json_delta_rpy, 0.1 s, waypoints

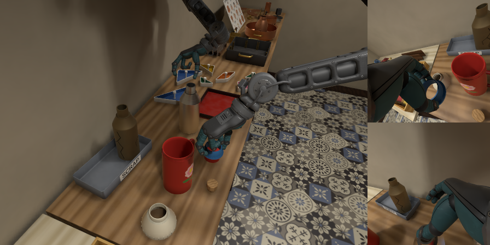R 134 -123 289, 54 30 -78, 48 -88 0, 70, tips 15 4 124, 24 89 126, 6 90 125, -10 40 66. L 377 242 285, 0 0 -100, -90 44 0, 44, tips 15 -15 124, 24 -75 125, 6 -74 125, -10 -43 56. Base. Camera 815 550 802, -55 -55 -63, -72 70 3

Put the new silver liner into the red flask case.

{"right": {"position": {"x": -42.1, "y": 10.3, "z": -13.6}, "rotation": {"roll": 0.0, "pitch": 0.5, "yaw": 7.8}, "grip": 0.74, "thumb": {"thumb_x": 0.1, "thumb_y": 0.1, "thumb_z": 0.0}, "index": {"index_x": 0.0, "index_y": 0.2, "index_z": 0.0}, "middle": {"middle_x": 0.4, "middle_y": 0.4, "middle_z": 0.0}, "ring": {"ring_x": 0.0, "ring_y": 0.6, "ring_z": -1.1}}, "left": {"position": {"x": -0.2, "y": 0.1, "z": -0.4}, "rotation": {"roll": 0.1, "pitch": 0.0, "yaw": 0.0}, "grip": 0.30, "thumb": {"thumb_x": 1.1, "thumb_y": -15.4, "thumb_z": -1.9}, "index": {"index_x": -0.8, "index_y": 7.8, "index_z": -1.2}, "middle": {"middle_x": 0.0, "middle_y": 6.7, "middle_z": -1.8}, "ring": {"ring_x": 0.0, "ring_y": 0.0, "ring_z": -0.1}}}
